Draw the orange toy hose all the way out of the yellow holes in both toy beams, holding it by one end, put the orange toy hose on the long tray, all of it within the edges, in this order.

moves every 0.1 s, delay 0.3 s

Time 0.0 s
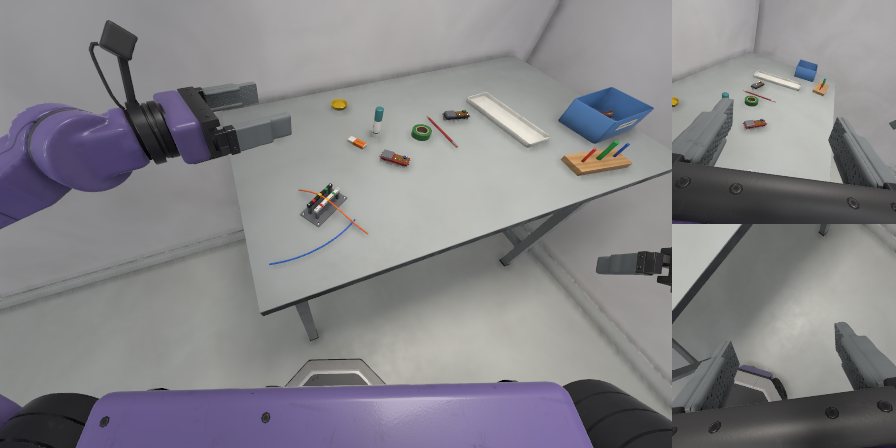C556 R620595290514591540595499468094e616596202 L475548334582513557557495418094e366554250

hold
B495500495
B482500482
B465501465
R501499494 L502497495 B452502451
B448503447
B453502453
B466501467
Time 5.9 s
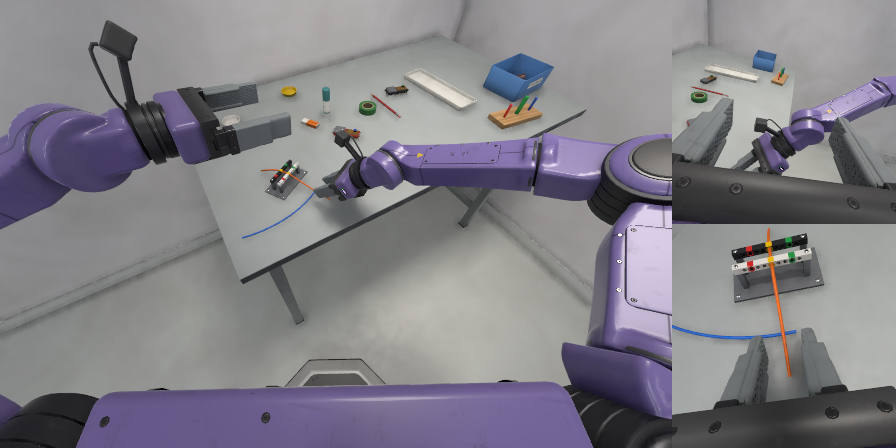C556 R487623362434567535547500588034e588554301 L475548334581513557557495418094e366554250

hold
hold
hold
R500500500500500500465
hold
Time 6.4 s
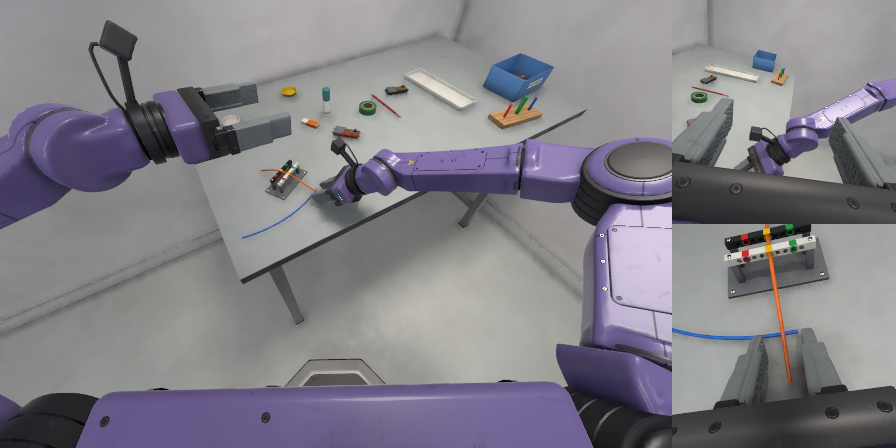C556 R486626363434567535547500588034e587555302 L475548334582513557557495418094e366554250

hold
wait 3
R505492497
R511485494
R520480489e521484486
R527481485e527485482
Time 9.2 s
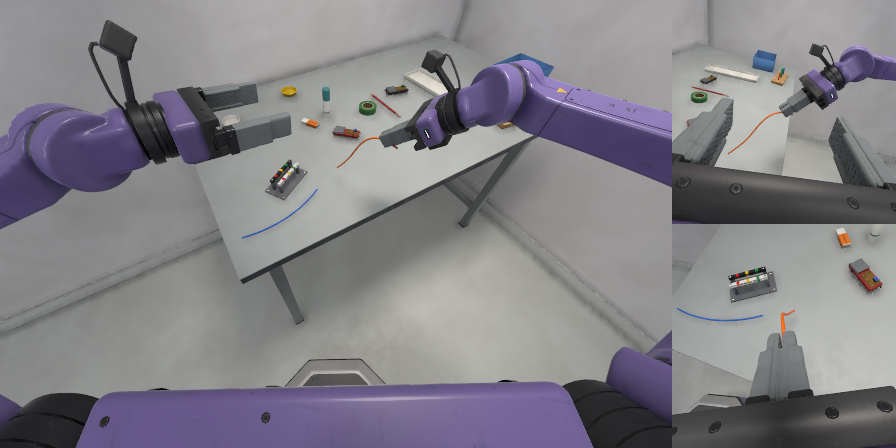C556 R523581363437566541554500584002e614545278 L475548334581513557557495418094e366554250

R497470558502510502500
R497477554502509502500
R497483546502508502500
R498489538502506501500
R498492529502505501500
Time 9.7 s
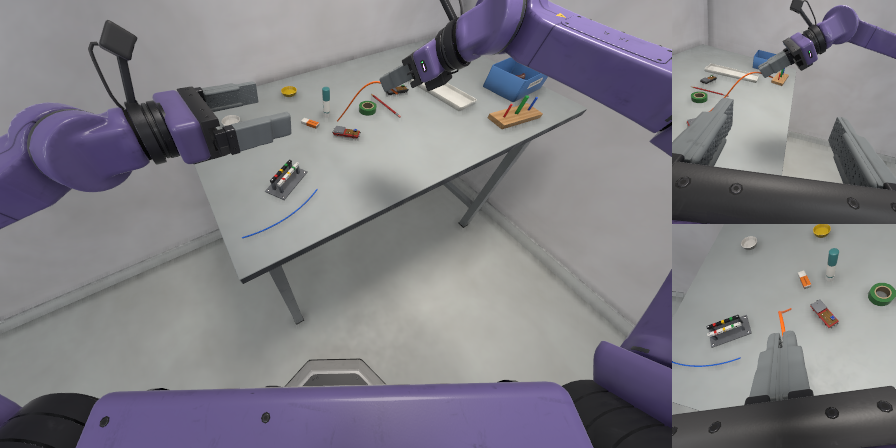C556 R523563387441563550565500576002e598538290 L475548334581513557558495418094e366554250

R499495521
R499498513501502500500
hold
hold
hold
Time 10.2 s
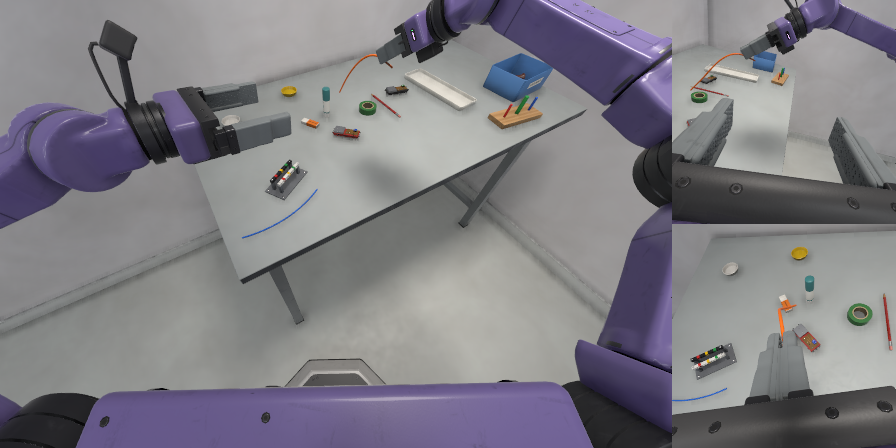C556 R522559401444561556570500571002e589539296 L475548334581513557558495418094e366554250

hold
hold
B501500498
B503500491
B507500480
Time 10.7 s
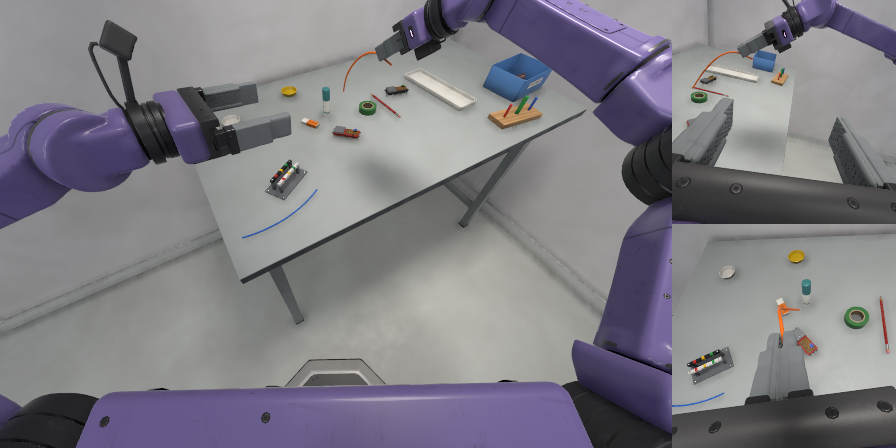C556 R521559402444561556571500571002e588539296 L475548334582513557557495418094e366554250

R502500500 B511500467
R503501501 B515499455
R503501501 L502500502 B518499444
R503500500 L502500501 B521499435
R502500500 L502500500 B524498429
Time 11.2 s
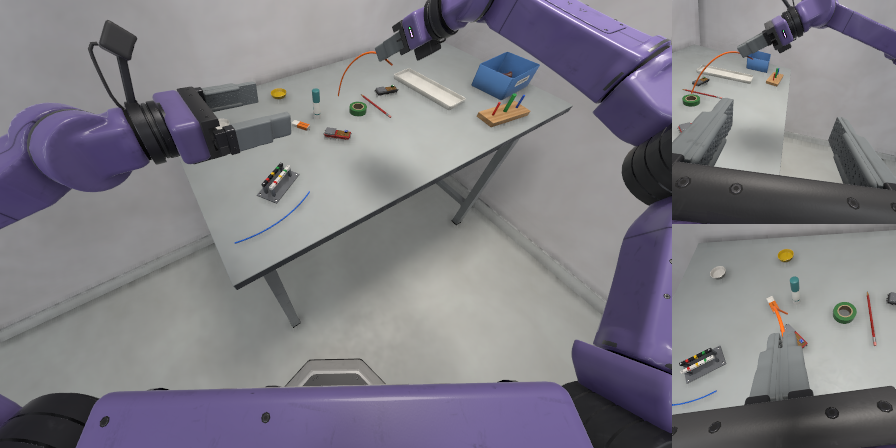C556 R522558402445561556571499570002e590539296 L475548334582513557557495418094e367554254

B526498422
B527498419
L502500501 B528498418
R501499499500501500500 B528498417
B526498419
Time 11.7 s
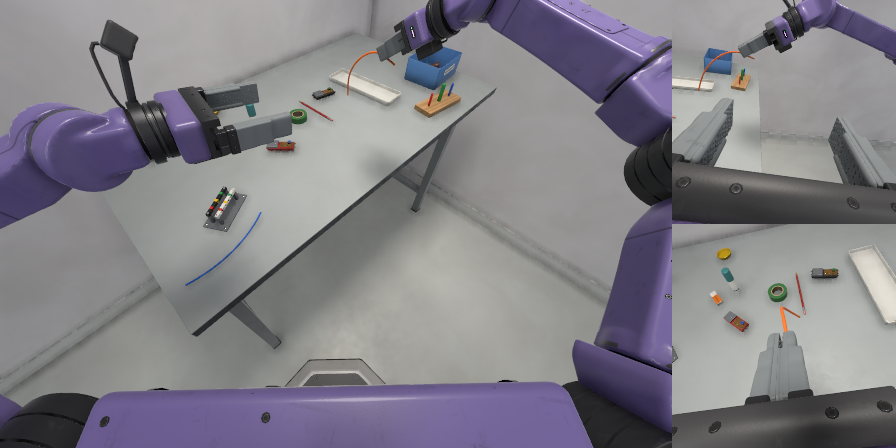C556 R522559402444561556571500571002e591539295 L475548334582513556557495418094e367554255

B524498424
B522498431
L499499498 B520499440
R499500500 B517499450
R498500500 B513499460
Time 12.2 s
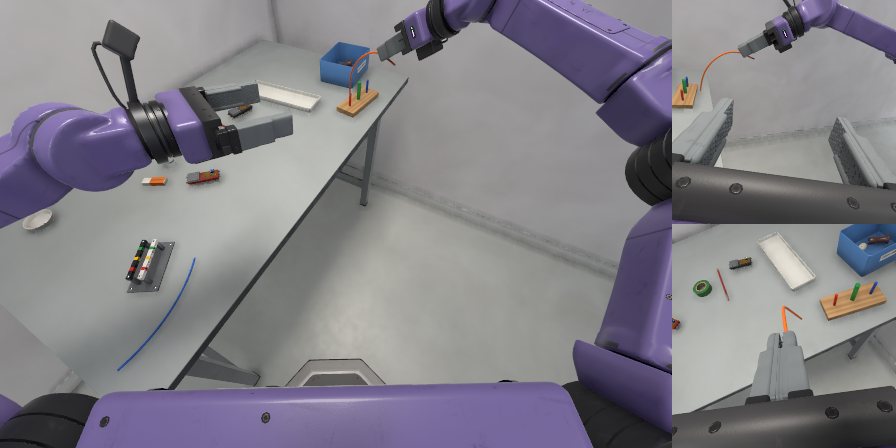C556 R522559401445561556571500570002e589539295 L475548334582513556557495418094e366553250

B509499471
R498499499 B504500485
R497499498 L498499498 B505500499
B512500514
B525500529
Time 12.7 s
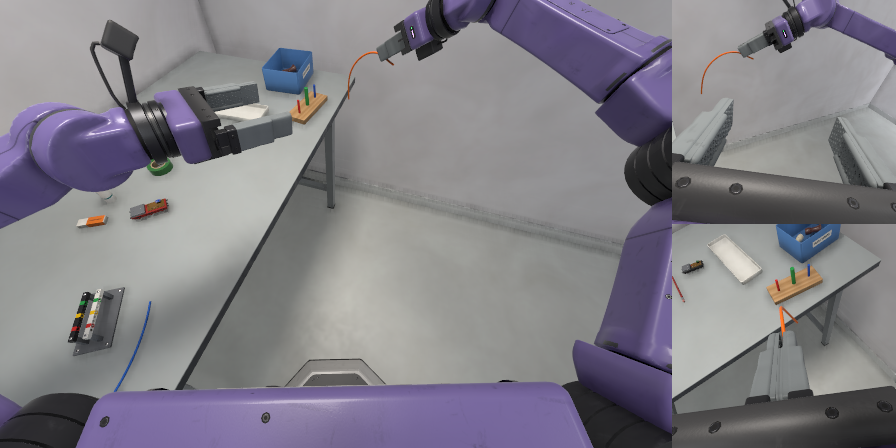C556 R522559402445561556571500570002e588539296 L475548334582513556557495418094e366554250

R498503504499499500500 B538501546
L498503505 B550502560
R496502504 B559504571
B565505578
B569506583
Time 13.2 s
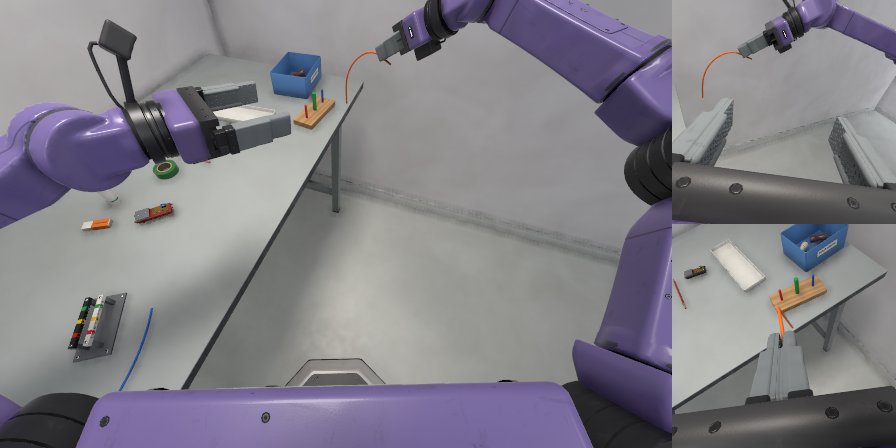C555 R521558402444561556571500570002e586539302 L475548334581513557558495418094e365554251

B571506583
R499500500 B570506581
B567505576
B561505569
R500498498501500500500 B553504560
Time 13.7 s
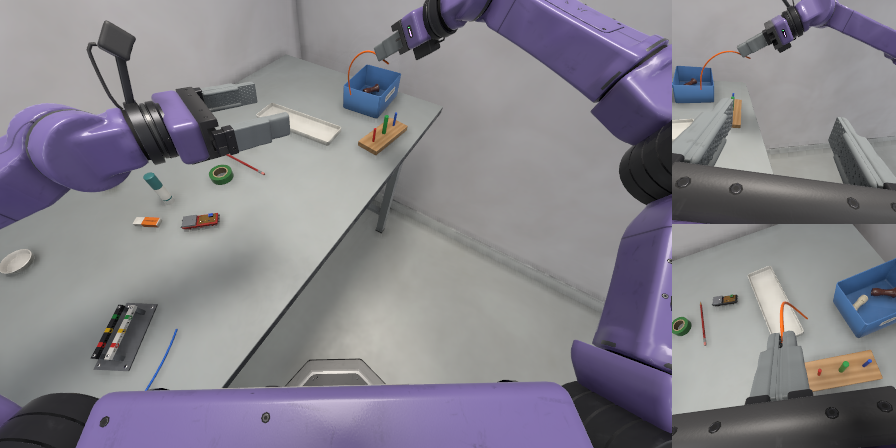C556 R521559402444562556571500571002e585539302 L474548334581513557557495418094e365554250

B542503548
B531502533
R503498497 L502498497 B518501518
hold
R504498497
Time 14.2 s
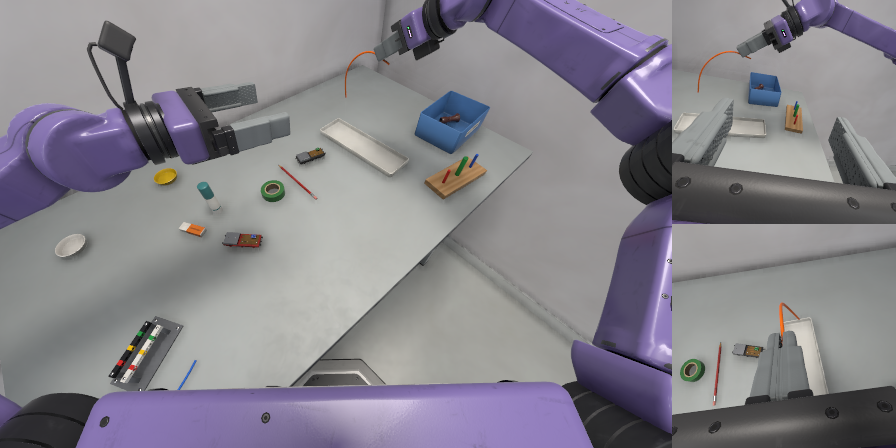C556 R521559402444562556571500571002e587539298 L475549334582513556557494418094e366554249

L502498497
hold
hold
hold
hold
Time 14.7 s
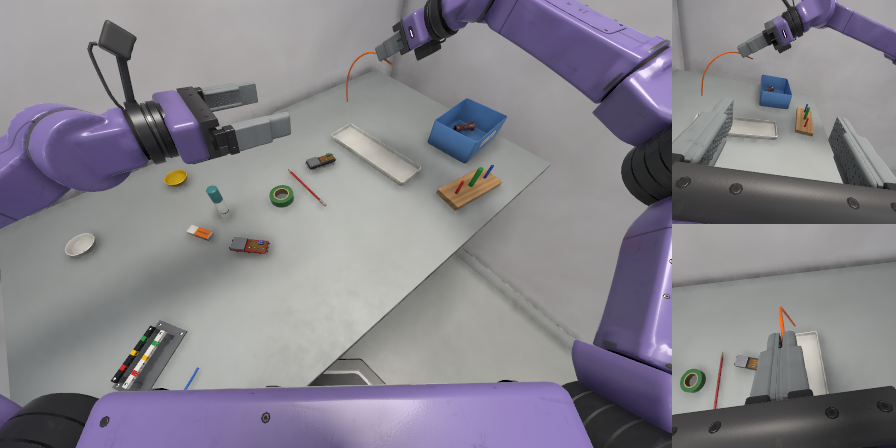C556 R522558402444561556571500571002e588539297 L475548334581513557557495418094e366554251

hold
hold
hold
hold
hold
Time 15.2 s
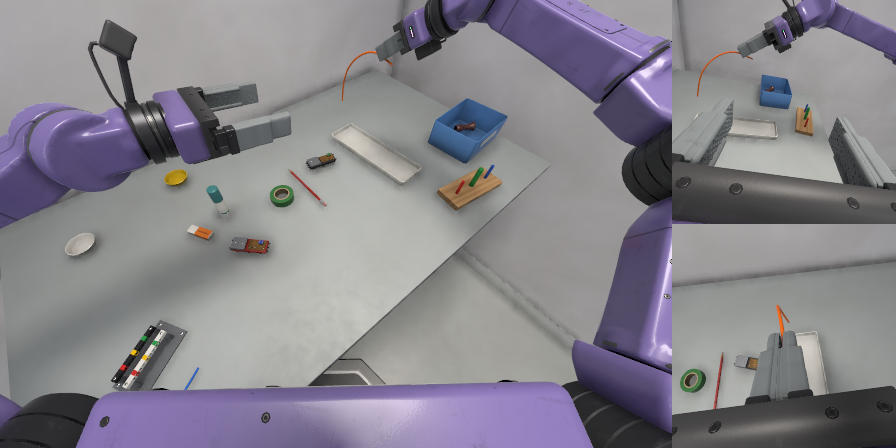C556 R522558402444561556571500571002e588539296 L475548334582513557557495418094e366554250

hold
hold
hold
hold
hold
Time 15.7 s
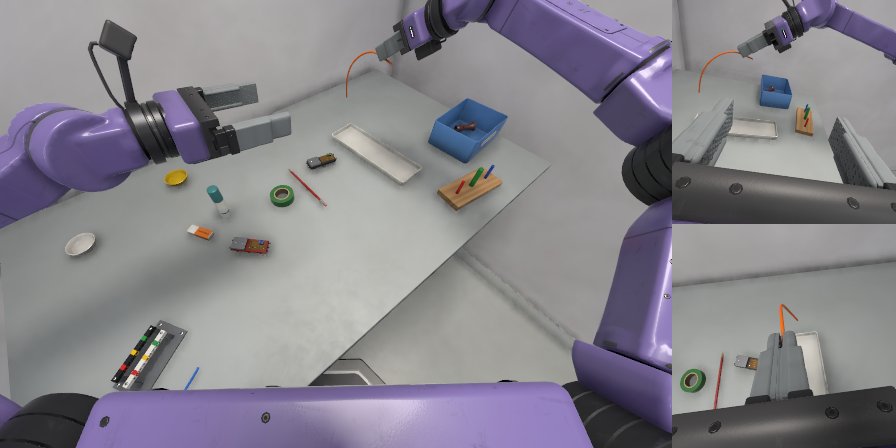C556 R522559402444561556571500571002e588539296 L475548334582513557557495418094e366554250

hold
hold
hold
R503507499
R506515497
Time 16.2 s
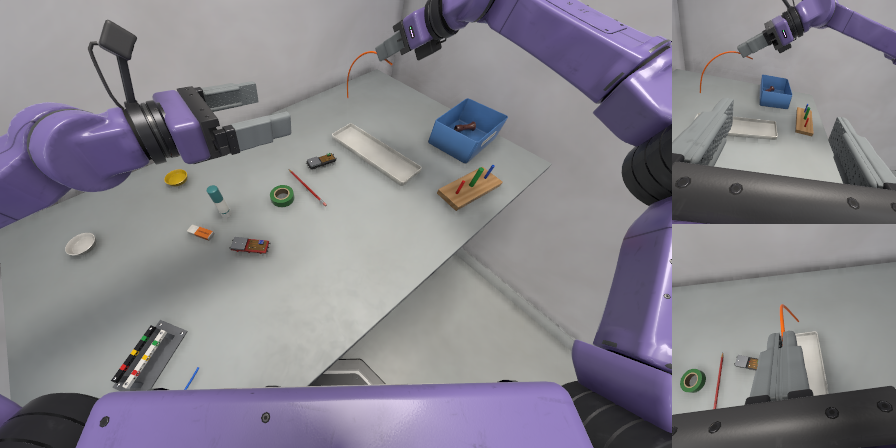C556 R522559402444561556571500571002e588539296 L475548334582513557557495418094e366554250

R509528496
R511537496500499500500
R510545497
R507550497
R505553496
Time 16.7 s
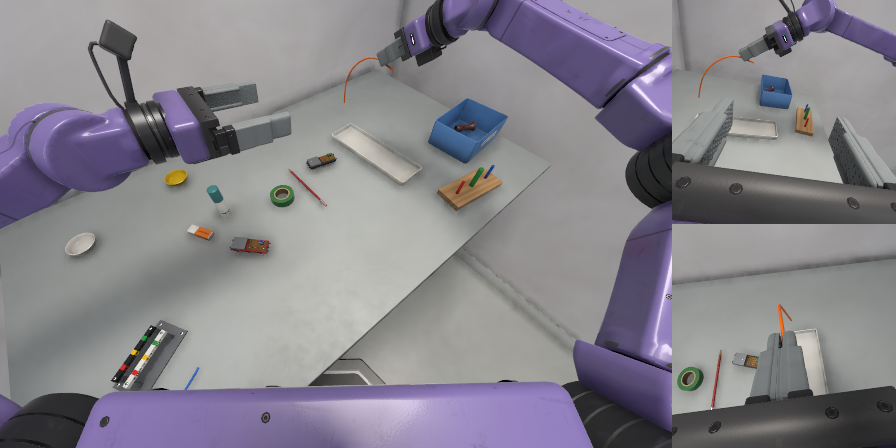C556 R523564401444561556571500571002e592542295 L475548334582513557557495418094e366554250

R506554495
R510553492
R515552489
R520550485
R523547482
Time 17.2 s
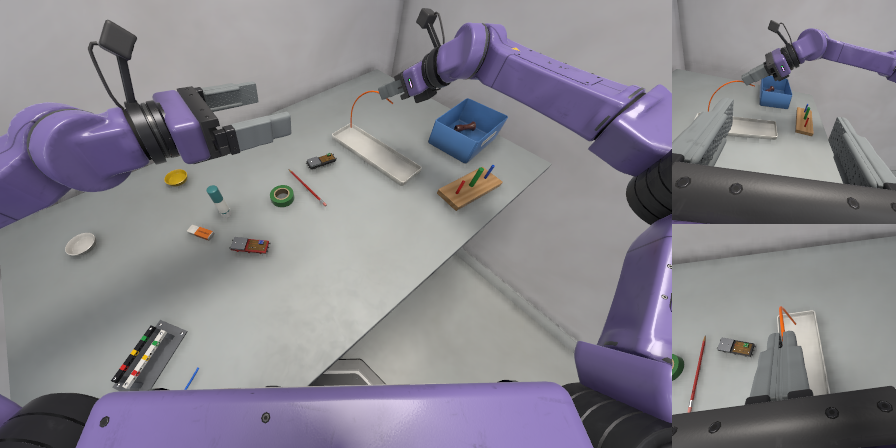C556 R526583400444561556570500571002e598550295 L475548334582513557557495418094e366554250

R524545481
R525545480
R524546482
R522547483
R517544487
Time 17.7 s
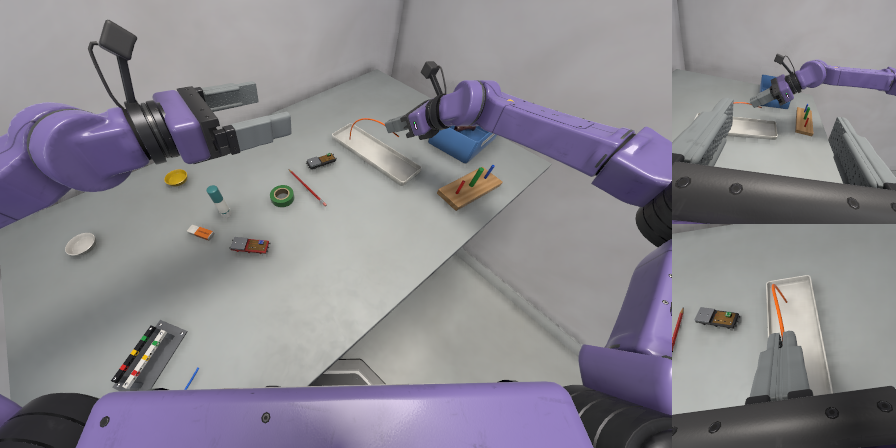C556 R533601394444561556570500571002e605556291 L475548334582513556557495418094e366554250

R511540490
R506532495
R503524497
R502514499
hold
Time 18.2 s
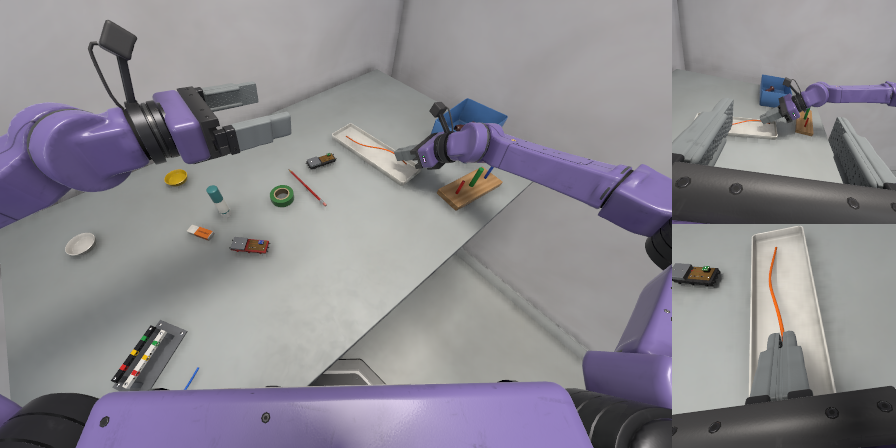C556 R541620388444561556570500571002e611564287 L475548334582513557557495418094e366554250

hold
R500500500
hold
hold
R500500500500500500522
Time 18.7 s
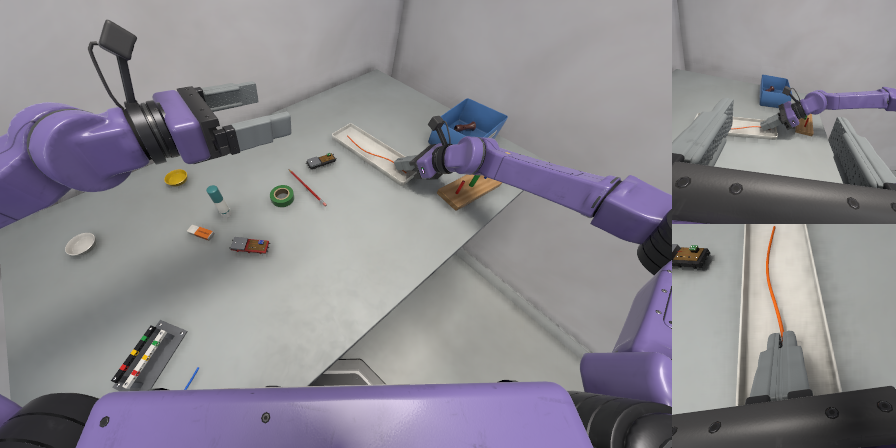C556 R542624388444561556570500571002e612566287 L475548334582513557557495418094e366554250

hold
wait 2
R500494500
R501484499e501489498
R503469497
R506455494
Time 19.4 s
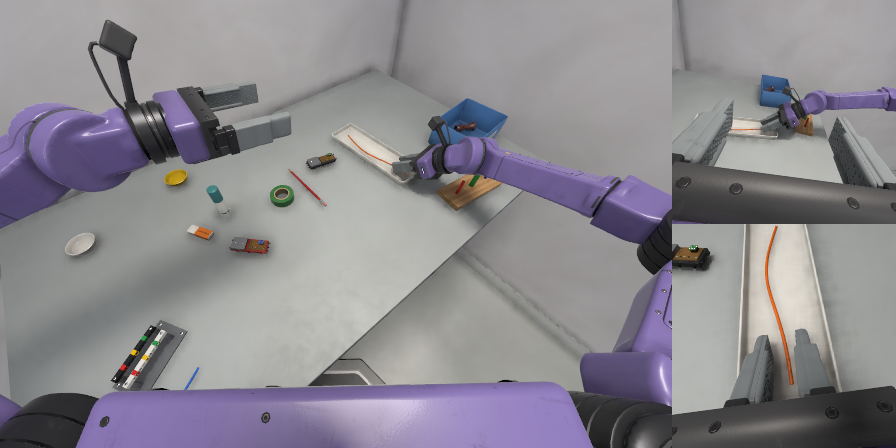C556 R542624388444561556570500571024e612566287 L475548334582513557557495418094e366554250

R510446490
R514443485
R516448483
R515459484
R512472488
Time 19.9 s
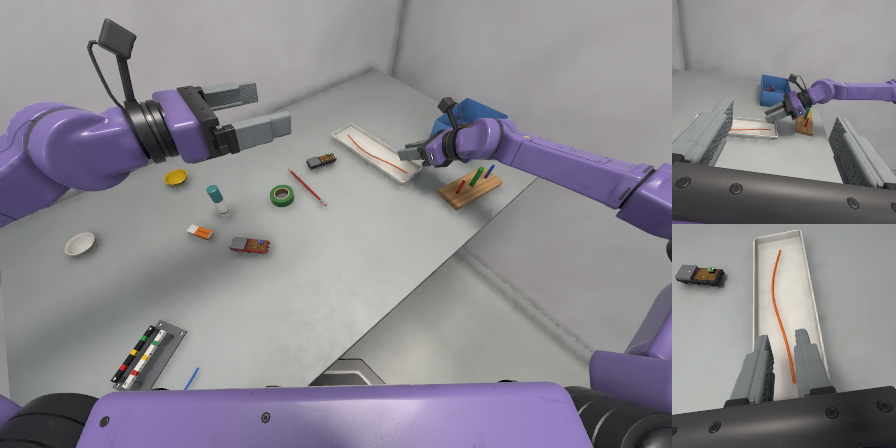C556 R545608385444561556570500571024e615558282 L475548334582513556557495418094e366554250

hold
R503494497
hold
hold
hold
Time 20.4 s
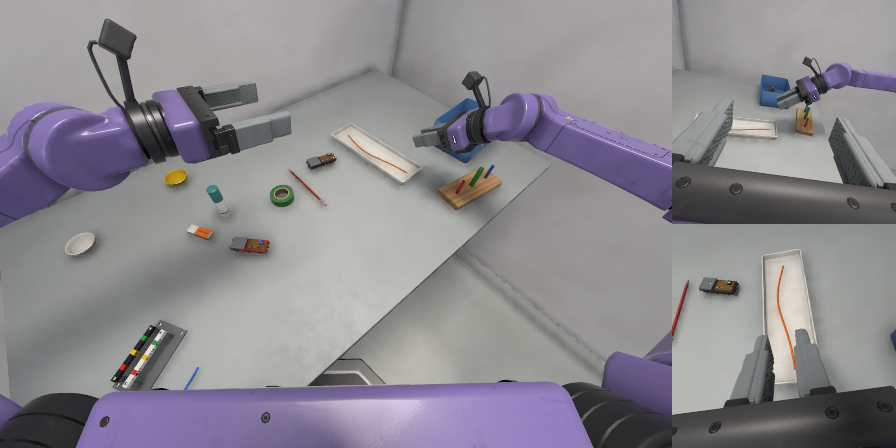C556 R549597381444561556570500571024e618556276 L475548334582513556557495418094e366554250

hold
hold
hold
hold
hold
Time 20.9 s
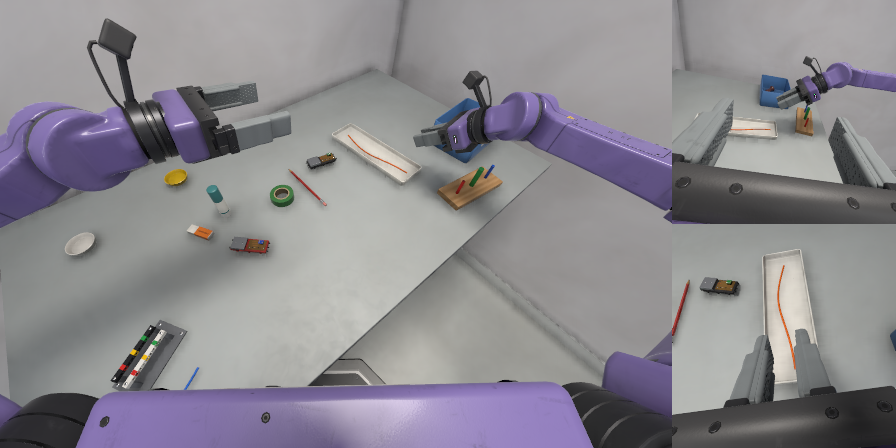C556 R549597381444561556570500571024e619556276 L475548334582513557557495418094e366554250

hold
hold
hold
hold
hold
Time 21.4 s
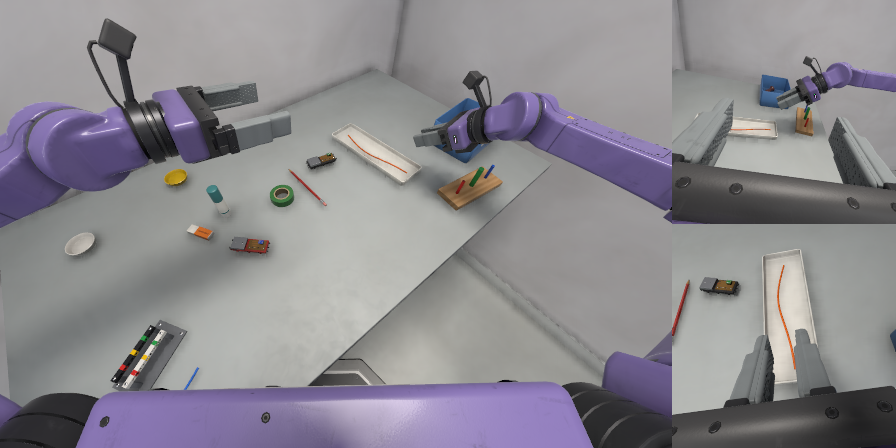C556 R549597381444561556570500571024e619555276 L475548334582513557557495418094e366554250

done
